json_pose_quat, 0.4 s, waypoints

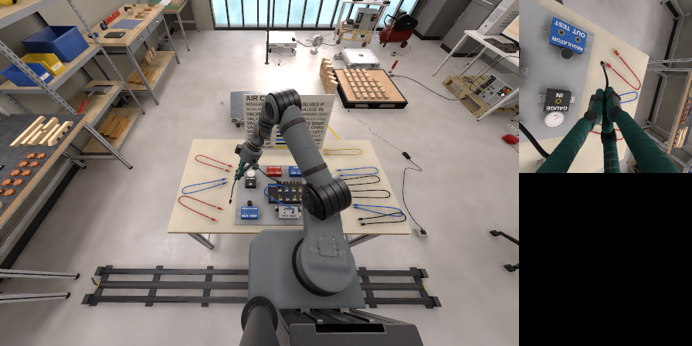R 483 285 195, -29 45 -84, -78 39 48, 7. Base. Head 0 57. Camera 9 169 971, 54 0 -84, 0 -100 0
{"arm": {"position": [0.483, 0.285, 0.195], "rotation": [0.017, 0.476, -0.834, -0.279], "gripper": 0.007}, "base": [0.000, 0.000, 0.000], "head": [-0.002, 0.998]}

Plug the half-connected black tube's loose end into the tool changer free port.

{"arm": {"position": [0.481, 0.271, 0.157], "rotation": [-0.023, 0.349, -0.895, -0.278], "gripper": 0.000}, "head": [-0.011, 1.000]}
